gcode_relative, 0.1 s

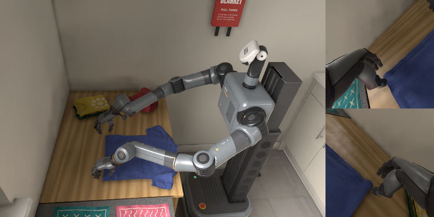R 786 -115 59, 4 1 -100, 98 17 4, 40, tips 17 18 124, 26 75 125, 6 75 124, -15 75 121. L 773 184 59, 4 0 -100, -99 17 -4, 40, tips 17 -19 123, 26 -75 125, 6 -75 125, -15 -75 121. Base. Camera 659 967 1156, -14 -75 -65, -99 12 8

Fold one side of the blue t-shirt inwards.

T1 G91 G1 X-3.0 Y-2.8 Z2.0 A0.0 B0.0 C0.5 S40.4
T2 G91 G1 X-6.5 Y-3.0 Z2.0 A0.0 B0.0 C-1.5 S40.1
